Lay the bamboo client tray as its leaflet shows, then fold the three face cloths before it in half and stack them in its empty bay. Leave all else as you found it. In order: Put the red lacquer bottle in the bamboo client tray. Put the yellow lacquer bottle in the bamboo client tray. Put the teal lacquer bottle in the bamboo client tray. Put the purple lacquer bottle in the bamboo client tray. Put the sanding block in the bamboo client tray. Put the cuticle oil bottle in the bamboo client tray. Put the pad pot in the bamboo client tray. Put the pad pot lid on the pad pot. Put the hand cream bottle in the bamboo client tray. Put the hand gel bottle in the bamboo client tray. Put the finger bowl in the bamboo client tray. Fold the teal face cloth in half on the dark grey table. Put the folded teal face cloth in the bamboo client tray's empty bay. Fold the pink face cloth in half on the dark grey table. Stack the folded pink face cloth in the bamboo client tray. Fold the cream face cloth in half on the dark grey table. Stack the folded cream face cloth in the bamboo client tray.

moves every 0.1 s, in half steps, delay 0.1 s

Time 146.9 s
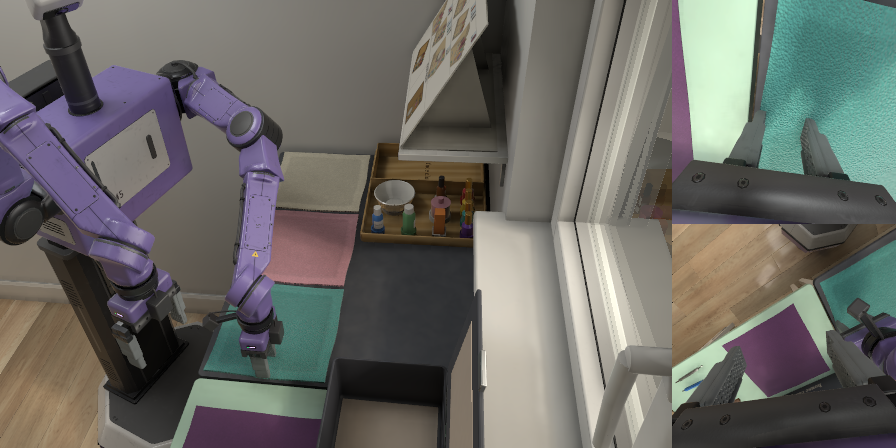C541 R413713420500600500550500587094e358610463 L448768448500600500517500599042e449680525

hold
L500502500500500500497
hold
L500502500500500500497
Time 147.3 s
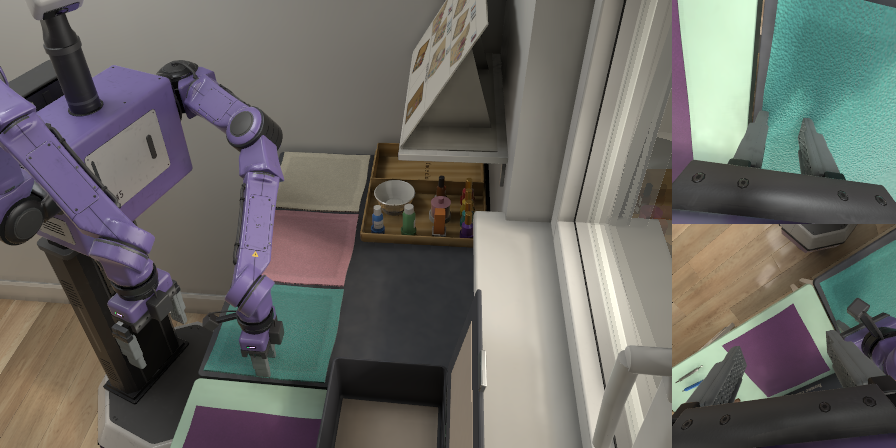C541 R413713420500600500550500587094e358610463 L448768448500600500517500599037e449680525

hold
L500502500500500500497
hold
L500502500500500500497
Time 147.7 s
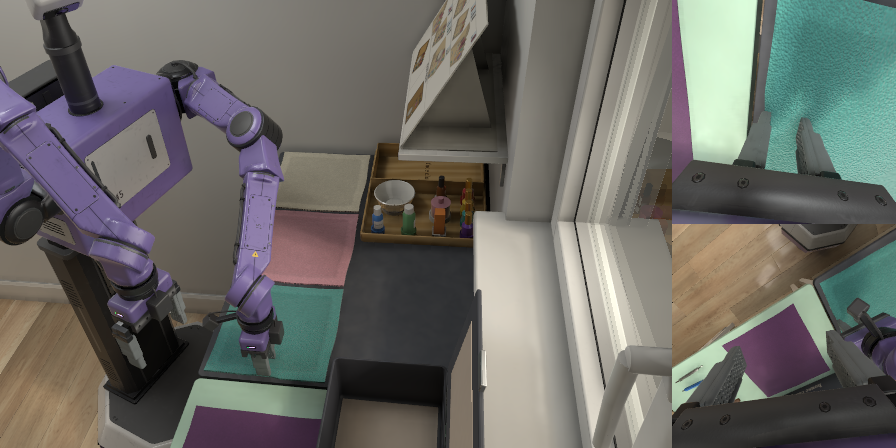C541 R413713420500600500550500587094e358610463 L448768448500600500517500599031e449680525

hold
L500502500500500500497
hold
L500502500500500500497
